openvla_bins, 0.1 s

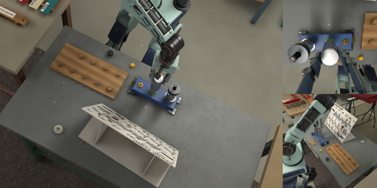R 76 -67 1495, -14 40 91, -97 -24 -4, 44. Base. Camera 1495, 12 -40 -91

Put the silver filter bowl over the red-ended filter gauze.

127 131 135 128 128 128 64 128 128 128
